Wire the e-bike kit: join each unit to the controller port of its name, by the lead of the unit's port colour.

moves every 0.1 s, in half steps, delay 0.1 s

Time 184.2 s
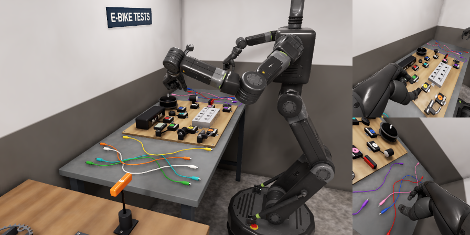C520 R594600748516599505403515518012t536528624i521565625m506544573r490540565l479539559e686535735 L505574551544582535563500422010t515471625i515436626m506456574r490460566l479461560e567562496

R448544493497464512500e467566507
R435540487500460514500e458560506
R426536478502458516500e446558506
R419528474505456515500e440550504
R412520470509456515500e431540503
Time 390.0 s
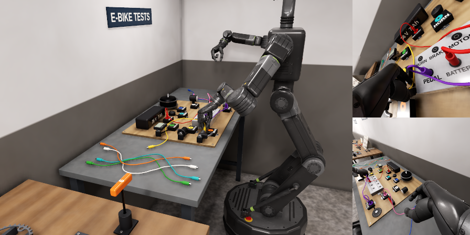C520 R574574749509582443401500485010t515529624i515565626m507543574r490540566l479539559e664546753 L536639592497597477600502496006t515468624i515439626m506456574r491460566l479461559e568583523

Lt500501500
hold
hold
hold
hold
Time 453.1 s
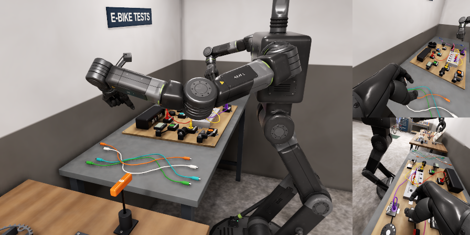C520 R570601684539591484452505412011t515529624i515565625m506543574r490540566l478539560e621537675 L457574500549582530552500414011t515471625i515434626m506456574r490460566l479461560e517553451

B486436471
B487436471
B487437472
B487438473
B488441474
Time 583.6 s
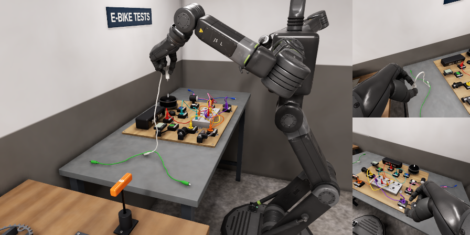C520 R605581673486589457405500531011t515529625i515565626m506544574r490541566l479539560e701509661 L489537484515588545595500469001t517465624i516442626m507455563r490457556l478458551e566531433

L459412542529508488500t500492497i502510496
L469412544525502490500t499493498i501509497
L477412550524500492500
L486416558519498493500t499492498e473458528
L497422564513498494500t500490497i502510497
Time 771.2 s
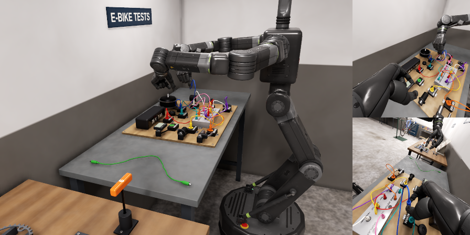C520 R522598640535593490473500404001t515536624i516559626m507545562r490543555l478542550e578545701 L493574553545582536562500422011t515471625i515434626m506457574r490460566l478461559e557538490

R543610452494482477500
R532600466496486483500
R520576480498490489500
R515552488500494493500
R508524495
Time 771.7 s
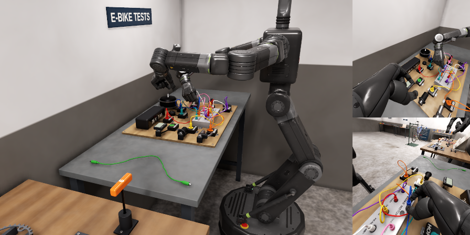C520 R529620631549587492484500401001t515536624i516559626m507545562r490543555l478542550e575560689 L492574553545582536562500422011t515471625i515434626m506457574r490460566l478461559e557538490

hold
hold
R502498501
Rt501508498i502490497l501500501
hold
hold
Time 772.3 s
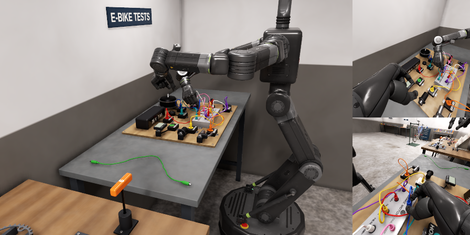C520 R529621631549587492484500401001t515536624i516559626m507545562r490543556l478542551e575560688 L493574553545582536562500422011t515471625i515434626m506457574r490460566l478461559e557538490

hold
hold
R503496502
hold
hold
R503498502
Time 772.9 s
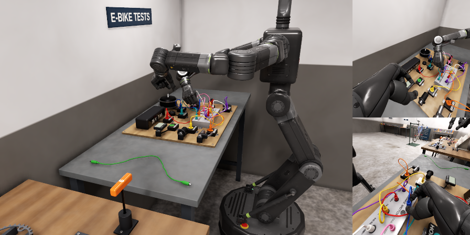C520 R529621631549587492484500401001t515536624i516559626m507545562r490543556l478542551e575560688 L493574553545582536562500422011t515471625i515434626m506457574r490460566l478461559e557538490

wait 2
R510500506493500493500
R516504513488500485500
R518512516486502481500
R516518515488500485500
R512520510492500490500
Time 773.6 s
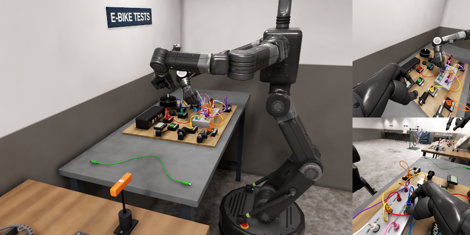C520 R532623633557581486483495402001t515536624i516559626m507545562r490543556l478542551e576564686 L493574553545582536562500422011t515471625i515434626m506457574r490460566l478461559e557538490

R507518504
R504510500
hold
hold
hold
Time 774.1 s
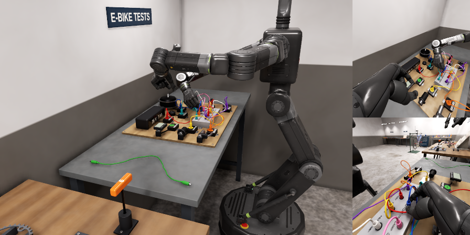C520 R533626634559579484483493402001t515536624i516559626m507545562r490543556l478542551e576566684 L493574553545582536562500422011t515471625i515434626m506457574r490460566l478461559e557538490

hold
R502498501t502513496i501487495m500500501
Rt502515495i502486494
R500502500
R502506501
R502510501
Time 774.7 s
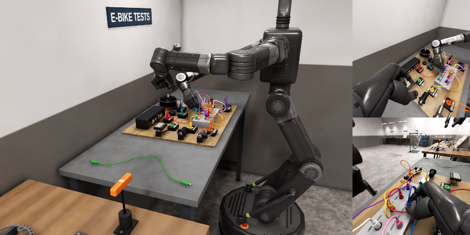C520 R533627634559579484483493402001t515536624i516558625m507545563r490543556l478542551e575567683 L493574553545582536562500422011t515471625i515434626m506457574r490460566l478461559e557538490

R503510502m500500499
R503508502
R505506503
hold
hold
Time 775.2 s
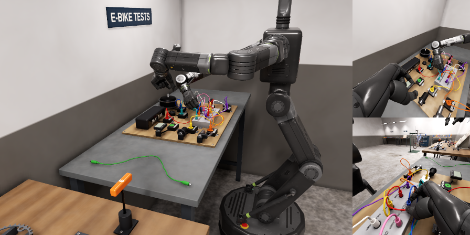C520 R533629634559579484483493402001t515536624i516558625m507545562r490543556l478542551e576568682 L493574553545582536562500422011t515471625i515434626m506457574r490460566l478461559e557538490

Rt502519494i502483494
Rt502522492i503480492
Rt503524490i504478490
Rt503527488i505474488
Rt504529486i506472486
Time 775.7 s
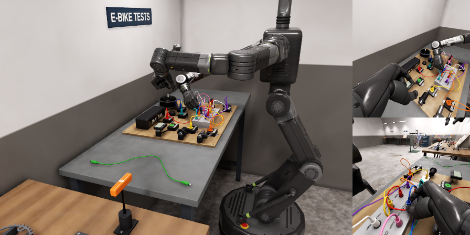C520 R533629634559579485483493402000t515537624i517558625m507545562r490543556l478542551e576568682 L493574553545582536562500422011t515471625i515434626m506457574r490460566l478461559e557538490

R503502499t503523490i503477490
R503504499t503524489i504476489
R503508502t504527488i505473488
R503510502t504530486i506471485
R503512502
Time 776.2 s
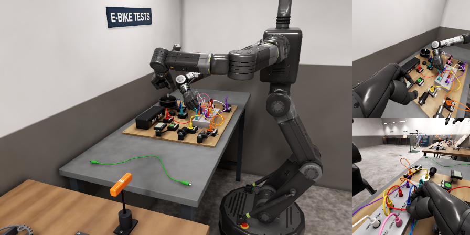C520 R533629634559579484483493402000t515537624i516558625m507545562r490543556l478542551e575568681 L493574553545582536562500422011t515471625i515434626m506457574r490460566l478461559e557538490

R504514500
hold
R505512503
hold
hold
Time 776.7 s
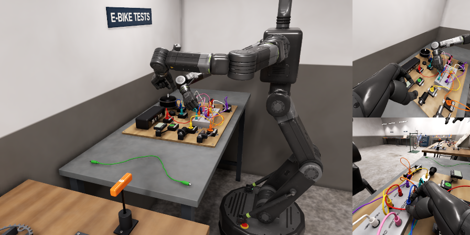C520 R532630634559579484483493402000t516537624i516558625m507545562r490543556l478542551e575568679 L493574553545582536562500422011t515471625i515434626m506457574r490460566l478461559e557538490

R506510502
hold
hold
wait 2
R505510503
R507512504
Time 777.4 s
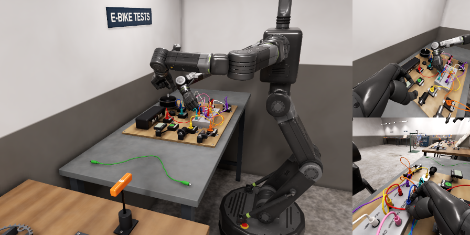C520 R533631634559579484483493402000t516537624i516558625m507545562r490543556l478542551e575568679 L493574553545582536562500422011t515471625i515434626m506457574r490460566l478461559e557538490

R507512504
hold
R505510503
hold
hold
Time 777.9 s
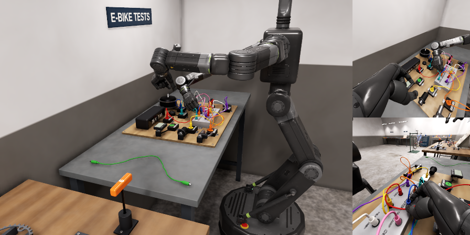C520 R533631634559579484483493402000t516537624i516558625m507545562r490543556l478542551e575569679 L493574553545582536562500422011t515471625i515434626m506457574r490460566l478461559e557538490

R506504502
R506498502e500494514
R506494502e501492517
R506490502e500492514
R506488499
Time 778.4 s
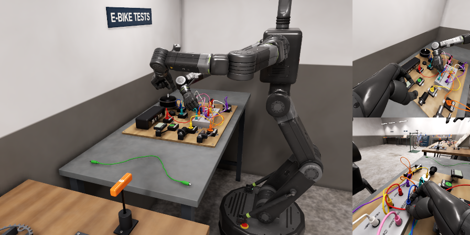C520 R533631634559579485483493402000t515537624i516558625m507545562r490543556l478542551e575568682 L492574553545582536562500422011t515471625i515434626m506457574r490460566l478461559e557539490

R504490500
hold
hold
R504498500
hold
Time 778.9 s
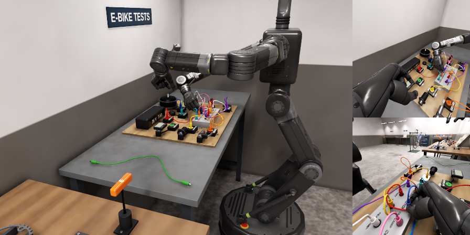C520 R533630634559579485483493402000t513537624i516558625m507545562r490543556l478542551e576568683 L492574553545582536562500422011t515471625i515434626m506457574r490460566l478461559e557538490

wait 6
Ri506471486
R503496499t505526488i505475488m500500502r500500501
R503492499t503512495i502488495m500499505r500499502l500499501
Rt502497500i500502500m499499510r500498506l501498505
Rt501492500i499507500m499499506r500498509l501498508
